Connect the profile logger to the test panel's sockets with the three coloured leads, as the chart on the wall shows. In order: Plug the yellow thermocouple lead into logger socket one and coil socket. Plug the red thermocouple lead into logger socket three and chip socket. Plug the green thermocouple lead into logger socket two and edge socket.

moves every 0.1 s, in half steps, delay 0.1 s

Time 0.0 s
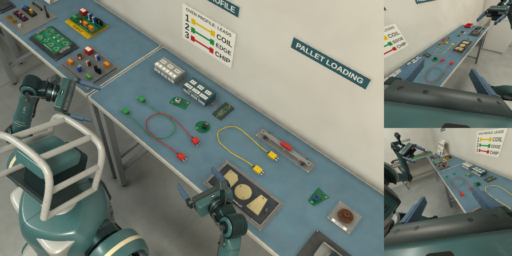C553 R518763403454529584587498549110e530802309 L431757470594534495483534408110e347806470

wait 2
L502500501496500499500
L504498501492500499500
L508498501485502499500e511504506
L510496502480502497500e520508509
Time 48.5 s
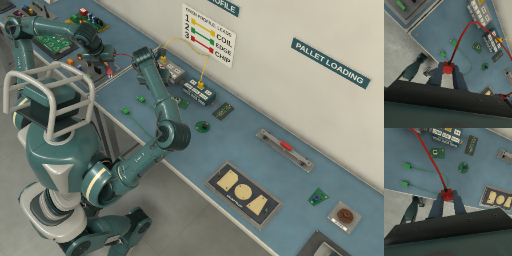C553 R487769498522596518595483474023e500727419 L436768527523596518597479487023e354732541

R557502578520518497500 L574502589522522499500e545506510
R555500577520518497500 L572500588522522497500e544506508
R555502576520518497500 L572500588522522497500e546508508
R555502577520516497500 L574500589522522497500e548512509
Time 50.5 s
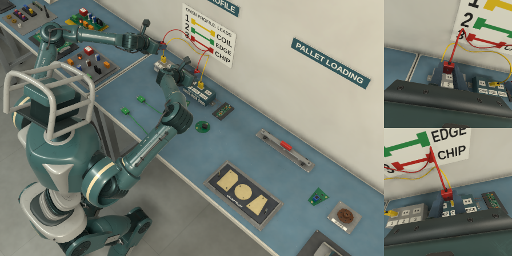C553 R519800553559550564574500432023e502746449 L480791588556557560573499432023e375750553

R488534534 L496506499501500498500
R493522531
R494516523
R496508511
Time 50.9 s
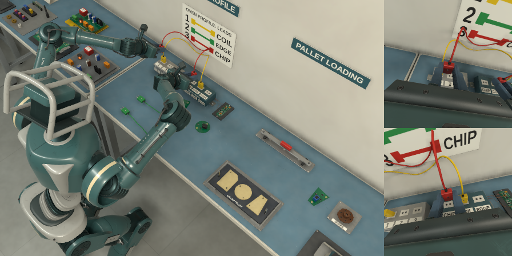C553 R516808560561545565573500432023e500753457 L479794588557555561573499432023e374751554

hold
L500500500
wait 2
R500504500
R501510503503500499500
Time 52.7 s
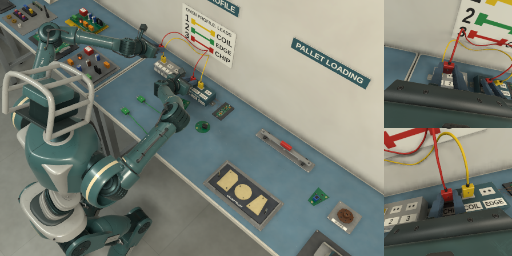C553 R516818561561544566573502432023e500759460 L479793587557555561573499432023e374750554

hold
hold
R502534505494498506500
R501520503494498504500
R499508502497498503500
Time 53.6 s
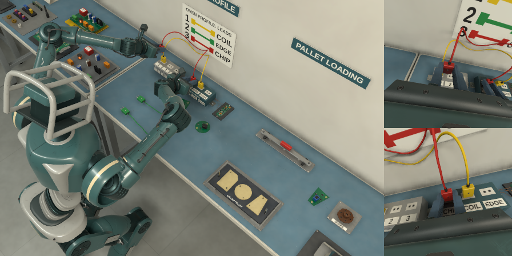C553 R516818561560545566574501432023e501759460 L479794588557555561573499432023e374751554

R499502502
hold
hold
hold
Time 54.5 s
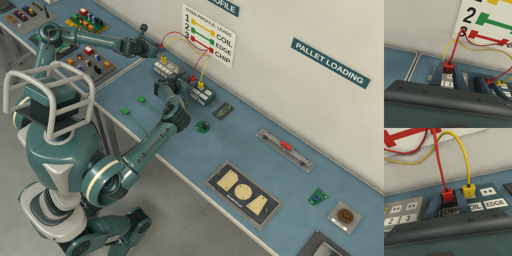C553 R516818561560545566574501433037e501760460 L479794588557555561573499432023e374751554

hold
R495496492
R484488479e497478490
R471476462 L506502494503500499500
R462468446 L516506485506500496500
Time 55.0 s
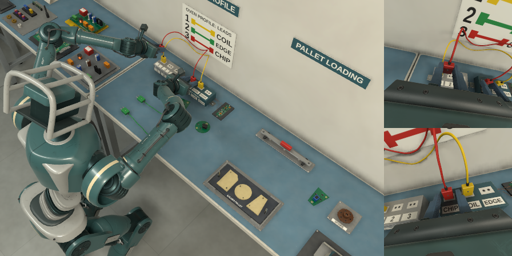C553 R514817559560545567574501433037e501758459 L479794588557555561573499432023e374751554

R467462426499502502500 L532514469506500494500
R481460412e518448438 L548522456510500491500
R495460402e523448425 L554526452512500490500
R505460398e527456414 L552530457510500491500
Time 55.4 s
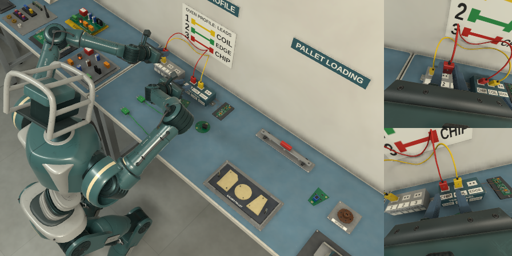C553 R508809545560545566574502432037e503748449 L485796582559550563573499432023e380752553

R509466405e524466415 L543532475507500492500
R508474424e517476430 L534538495
R504484453 L523536508
R501492479 L515528512
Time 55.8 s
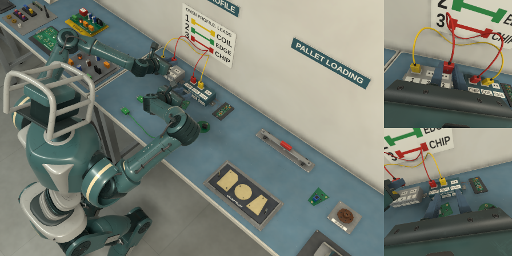C553 R508802526560545567574502433037e508741433 L495803577562543566573499432023e391757552

L507518509
L502508505
hold
hold
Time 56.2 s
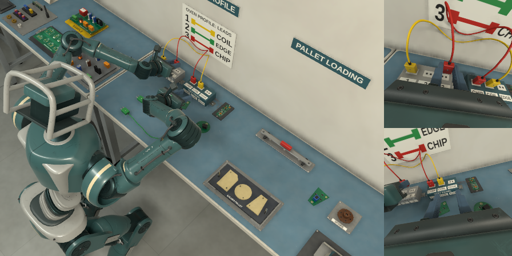C553 R508801524560545566574501432037e508740430 L497807578562543566573499432023e393760553

L500504500
L501510503
L501518503
L501522503
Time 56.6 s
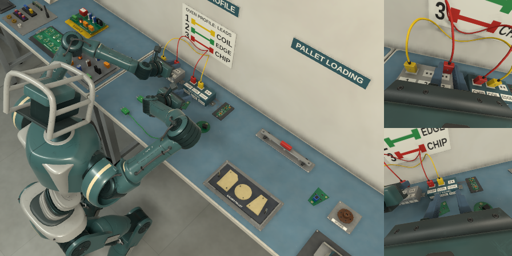C553 R509801524560545566574501432037e508740430 L497809579562543566573499432023e393761553

L502520501e507504498
L502518501
L500514500
L499516502499500502500
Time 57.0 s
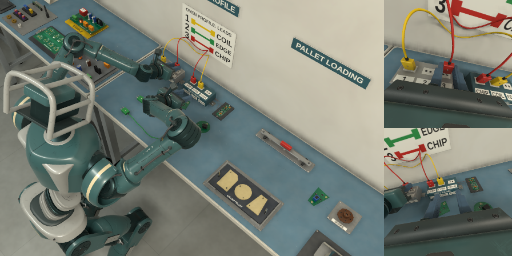C553 R509801524560545566574501432037e508740430 L497813579562543566573499432023e394762553

L499520502
L500528500
L501540503496500505500
L503546503494500506500
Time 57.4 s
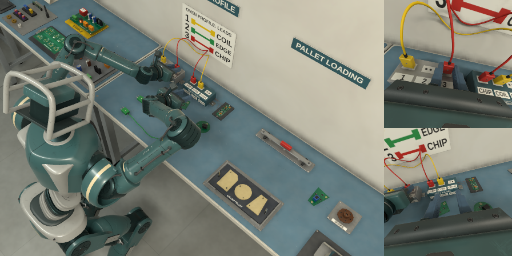C553 R508801523560545566574501432037e508740430 L497815579562542567573500432023e395764553

L502552505
L502550505494500506500
L502550505491500507500
L502548505
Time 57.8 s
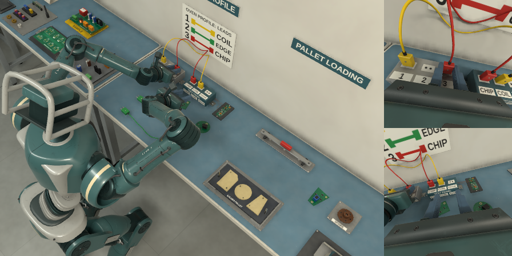C553 R508800523560544566574501432037e508740430 L497816579562542567574500432023e395766553

L501536504494500506500
L501520503494500504500e501496498
L499508502e499490497
L500498500497500503500e499490497
L500494500
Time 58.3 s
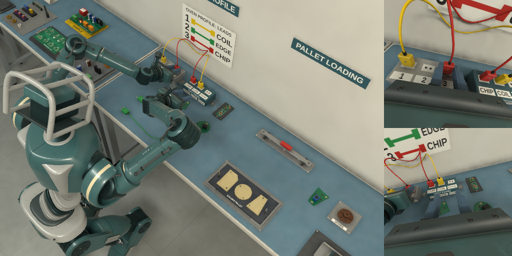C553 R508801523560545566574501432037e508740430 L497816579561543566574500432023e395764553

L500494500500500500500
L500498500
L500502500500500500500
hold
hold
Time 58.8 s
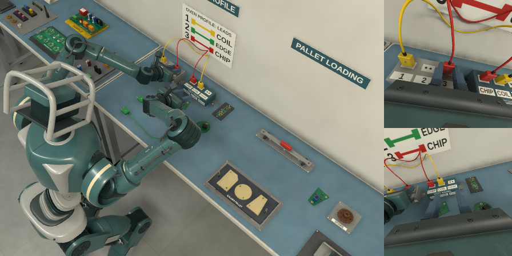C553 R509801524560545566574501432037e508740430 L497816579561543566573500432023e395764553

hold
hold
L498504499
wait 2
L500504500499500502514
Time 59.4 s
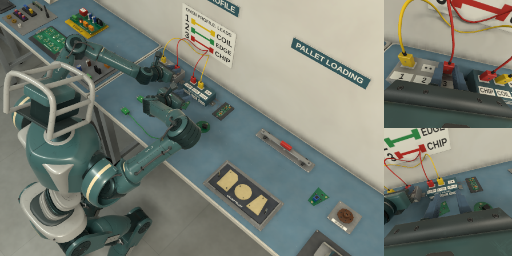C553 R509801523560545566574501432037e508740430 L497816579561543566573500432023e395764553

hold
L500502500500500500500
hold
R498502499501502503500 L494496494
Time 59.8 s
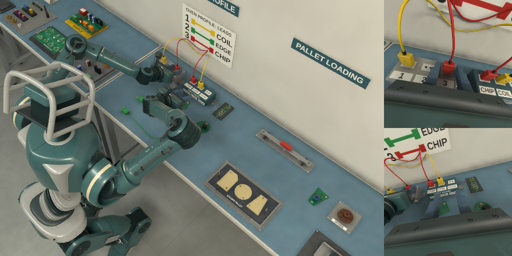C553 R509801524560545566574501432037e508740430 L497817579561543566573500432037e395765553

R492504499501508509500 L485488484
R482508498500514517500 L470478470
R472512496499518525500 L458472457499502502500e468466501
R465516496499522532500 L454472458499506508500
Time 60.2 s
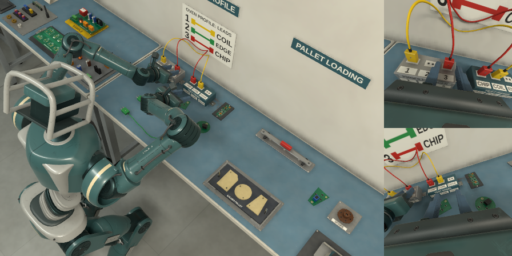C553 R506802523560550562568508427037e508740432 L493814575561544566573500432037e392763554

R463516495499524532500 L459480468500512517500
R463514495499524532500e488498521 L466490483500516523500
R462514495499524532500 L469496491498520529500
R462512495499524532500 L470498493499522532500
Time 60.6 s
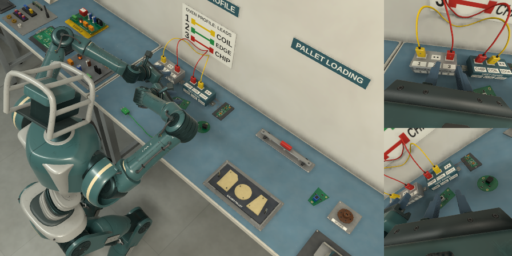C553 R498805522557564552552521417037e506740436 L484810569561551560566509425037e384755554

R461514496499522532500 L469498497499522532500
R460514498501522532500 L469498497499522532500
R458514498502524530500 L469498497499522532500
R456514497500524530500 L467498497499522532500e475490499
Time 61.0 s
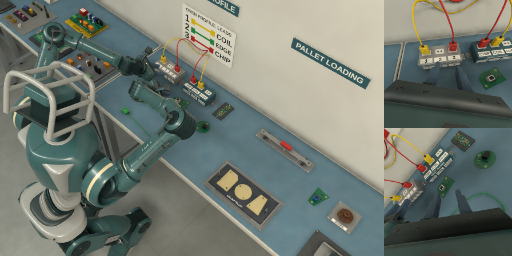C553 R489808521548577542528532409037e505742441 L477810568556567549547523415037e377748552

R456512497499524532500 L465498496499522532500e476498502
R456510497499522532500 L465496498499522532500
R456512497499522532500 L465496496499522532500
R456510499501522532500 L463496497499522532500
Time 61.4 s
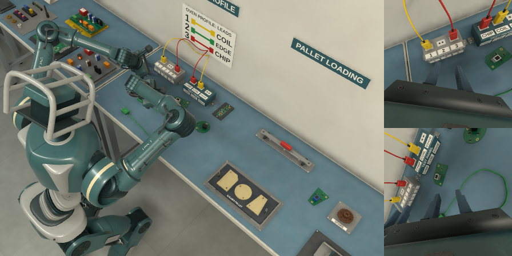C553 R481810521537586535507535406037e504744444 L471809567548577541530530409037e373747552

R455510501501524532500 L463496497500522530500
R453510500499524532500 L463494497500522530500
R453508500499524532500e498508512 L461494496499522532500
R453508500499522532500 L460492498499522532500
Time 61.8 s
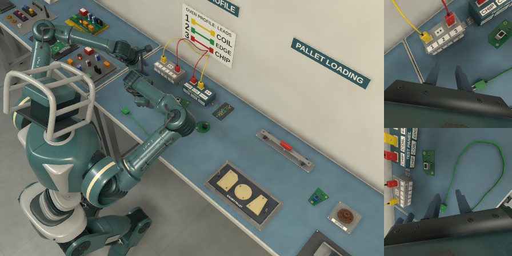C553 R471812521522593529483533407037e505747446 L463808566536587534508534406037e370746552

R452506502499522532500 L460492500499522532500
R452506502501524532500 L460492500499522532500
R452504502502524530500 L460492500499522532500
R452504502500522530500 L460490500499522532500
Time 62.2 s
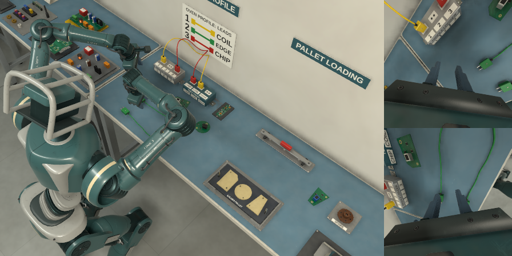C553 R461813521505596527460527412037e505750449 L454806566521593529485533407037e369745551

R452504504499522532500 L459490502499522532500
R451502506501524532500 L461488503500522530500
R452502504499524532500e490480498 L459488502500522530500
R452502504499522532500e464434489 L458486504499520532500
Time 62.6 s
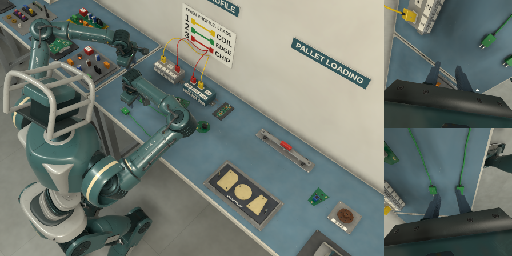C553 R451813522488595528441515421037e506753450 L446804567505596527463527411037e369744550

R456500505500522530500e450418484 L458486504499520532500
R466510507501520526500e458442491 L458486504499522532500
R479528505502514518500e471470502 L458484504499522532500
R490538503501506509500e481490510 L459484506499522532500
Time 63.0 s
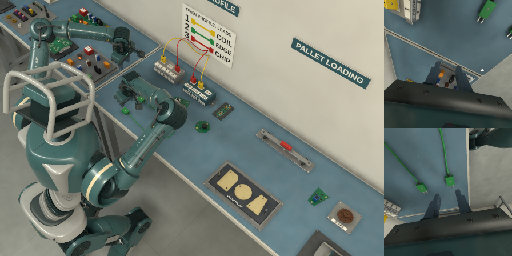C553 R442816523473591531427501431037e496739449 L436800568485595527442514419037e370741549

R496538501e489500513 L459484506500522530500
R498528499e495504509 L464484506499518527500
Re499502504 L473488503499514521500
L484492503500508513500
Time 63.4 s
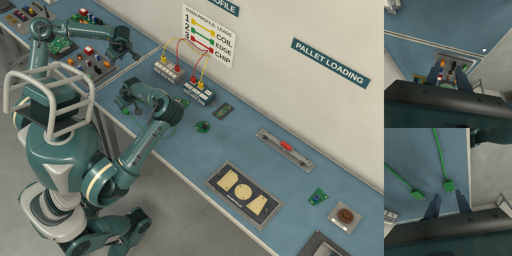C553 R441822523471591531427500432037e495739450 L429798569472592529431503427037e370740548

L493496502500504506500
hold
hold
hold
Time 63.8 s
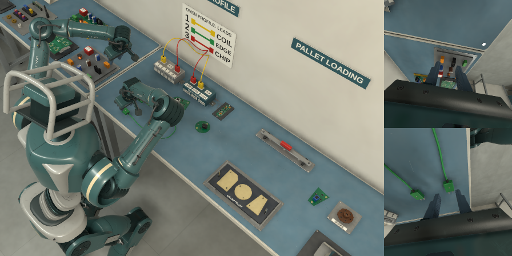C553 R441822523471591531427500432037e495739450 L428797569469590530429499429037e370740548

R494512498500498500500e490496505
R491526495500496500500e481492510
R491534495e476490513
R497532497500498500500e476490513
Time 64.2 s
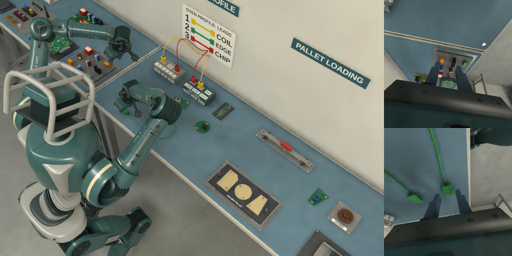C553 R440826523471591530428500430037e492738452 L428797569469590530429499429037e370740548

R501524498e481494510
R500514500e487496506
Re493498502
hold
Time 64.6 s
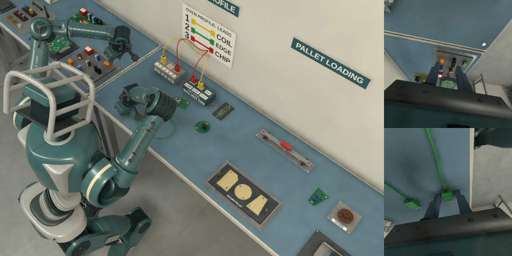C553 R440829522471591530429500430036e489737454 L428797569469590530429499429037e370740548

hold
R500502500500500500463
hold
hold
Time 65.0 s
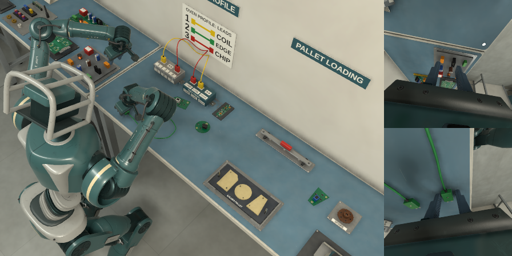C553 R440829522470591530429500430031e489737453 L428797569469590530429500429037e370740548

hold
hold
hold
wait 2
R505490498e494488494
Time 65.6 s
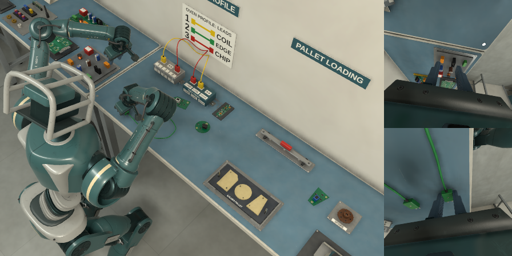C553 R440829522470591530429500430023e489737453 L428797569469590530429500429037e370740548

R509474493e494476481
R514454484
R524440475 L501502498
R540438461 L510506491
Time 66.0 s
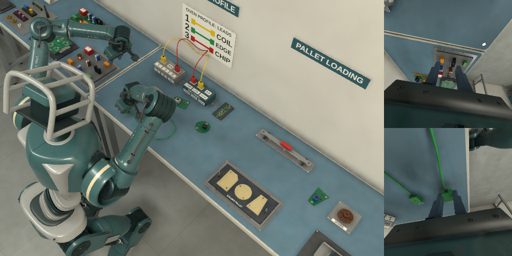C553 R442823520471591530429500430023e489733450 L428797569469590530429500429037e370740548

R552442451 L519510482
R559446443 L535516468
R560446441 L545524459e548496490
R562448440 L551526453
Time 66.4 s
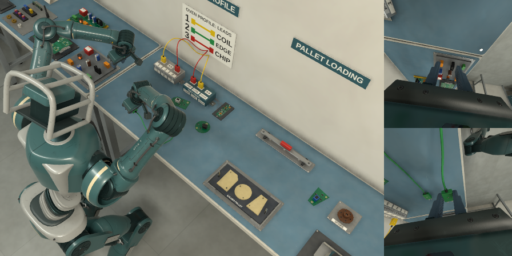C553 R453810510471591531429501430023e497729433 L433800564469590530429499429037e374740547

R562448440497500501500 L551526453
R561450439e539522410 L553526453
R559450443e533526414 L552526455
R549460454 L551528453
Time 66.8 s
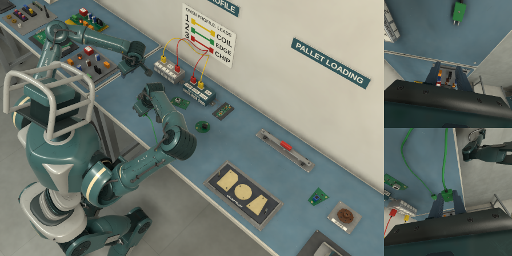C553 R466800497470591530429500430023e505731414 L443805554469590530429499429037e386740545

R532472469 L549526454
R516488485 L547528458
R506496496 L543532463
L531540473
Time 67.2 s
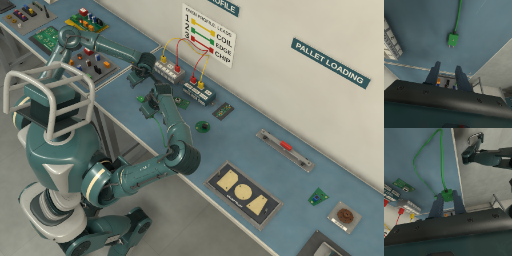C553 R472795491470591530429500430023e508734403 L455812544469590530429499429037e400744540

L516546485e525514494
L506542494
R500500500 L503532497
L500518500
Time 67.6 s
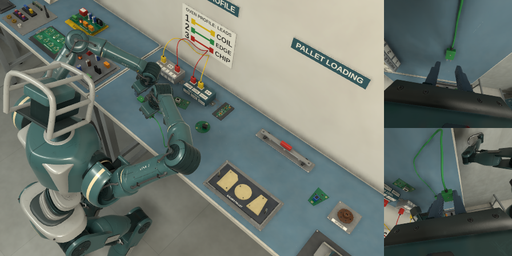C553 R472795491470591530429500430023e508734403 L457819542469590530429499429037e404746539

hold
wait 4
L500498500
hold
L500498500
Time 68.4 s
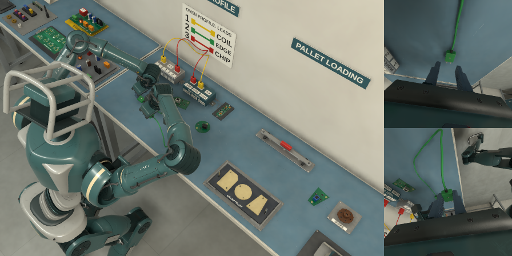C553 R472794491470591530429500430023e508734403 L457821542469590530429499429037e405747540

hold
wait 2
L499510497502498501500
L499522497502496501500
L499532497500494500500
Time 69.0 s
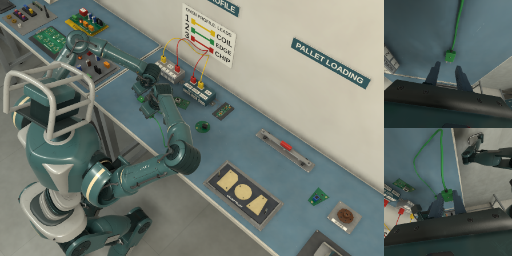C553 R472794491470591530429500430023e508734403 L457821542469590530430500429037e405747540

L498534499
L498532499
L501528498
L500518500
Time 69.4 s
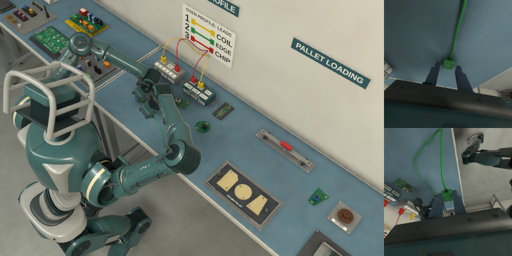C553 R472794491470591530429500430023e508734403 L456828541468590529432500427037e406750540

L500510500
hold
L500506500500500500463
hold
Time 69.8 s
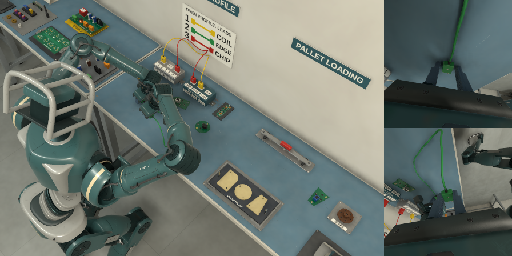C553 R472794491470591530429500430023e508734403 L457830541468590530432500427037e407751541

hold
hold
hold
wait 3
R500496500 L504492499
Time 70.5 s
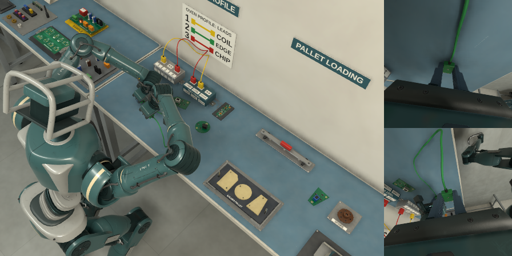C553 R472794491470591530429500430023e508734403 L456830541468590530432500427023e407751541

R502492501 L506474496
R503484499501498496500 L509448493501496496500
R506480496501492492500 L510430491501492492500
R512478491499484485500 L510428491501484485500
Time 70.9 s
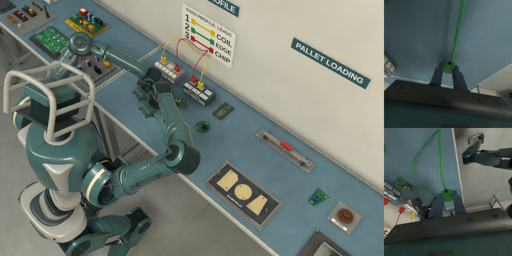C553 R472792491472591530430501429023e507733403 L458823540469590530433501426023e406749540

R517478487499476480500 L506432494501476479500e469462493
R518476485500472477500 L506434496500472477500e464462493
R521476484501472475500 L506434496501472475500
R520476486501472475500e499498496 L506434496501472475500
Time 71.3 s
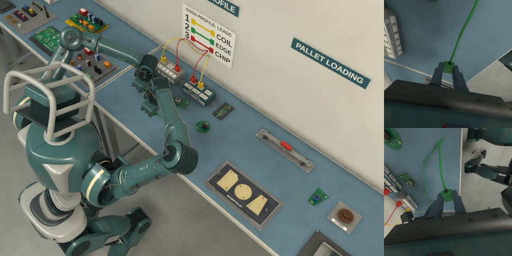C553 R476787488482595525446512417023e505732401 L460806539480595525450512414023e399740538

R520476486499472474500e507506498 L506436496501472475500
R521478484498472476500 L506436496501472475500
R521478484500472477500 L506438496503472475500
R520476486501472475500 L508436496503472475500
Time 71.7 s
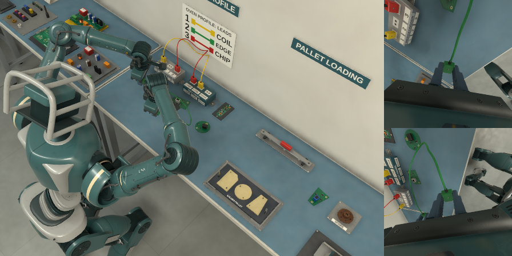C553 R480783485493597523465519408023e506732401 L461794538491597523469519407023e393735537

R522476491501472475500 L509438499501472475500
R527478501501472475500 L510444508501472475500
R532480512501472475500 L513450516501474475500
R537484526499472474500 L518458526501474475500
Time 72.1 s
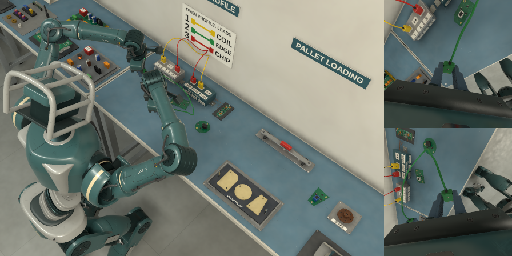C553 R485778484506597524488524404023e505732400 L463782538504597523492523403023e387731536

R543486539499472474500 L521464535503472475500
R548488554501472475500 L526474546503472475500
R554490567501472475500 L531480554501474475500e497500501
R559490579501472475500 L533488561501474475500
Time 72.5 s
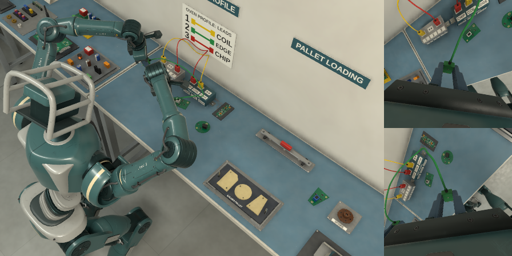C553 R495775493518595526513524404023e505731406 L468775546517595526516523404023e384730536

R561492584501472475500 L534490565503474475500
R562492587501472475500e493502561 L535492568503472475500
R564492587501472475500e491504560 L537492569503472475500
R563490589501472473500 L537492569501474475500
